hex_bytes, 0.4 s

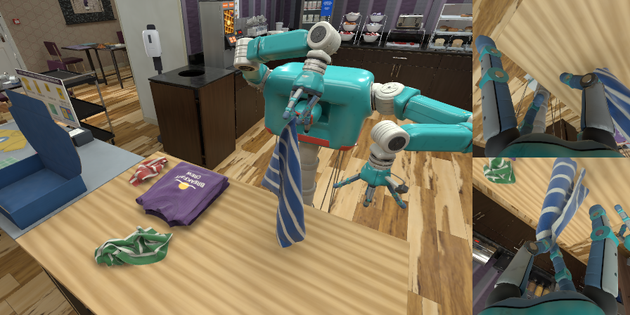R 163 296 639, -30 89 -35, 77 1 -64, 0, tips 0 -7 125, 75 0 122, 0 5 127, -75 0 122. L 390 533 570, 0 100 0, -49 0 -87, 39, tips 0 27 123, 93 0 112, 0 -26 123, -95 0 110. Base. Camera 1590, -1 55 84, 100 2 0

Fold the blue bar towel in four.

80A7F7813800800800FFF800800800800800800800800800800800800800808817800800800AEE800800800800800800800800800800800800800800800
